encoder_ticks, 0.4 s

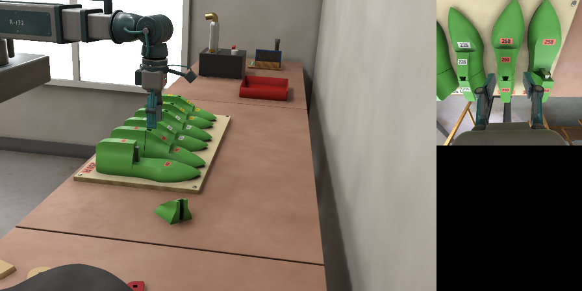R joints 14 92 50 50 0 -92 -17, 596 -130 123, 0 0 -100, 5 -100 0, 54. Torso joints 623. Camera 907 -1310 493, -11 94 -33, 99 14 5
2202,3092,50,50,2050,1005,1859,54,623

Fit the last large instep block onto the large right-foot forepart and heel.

2244,3102,67,67,2045,994,1600,54,623
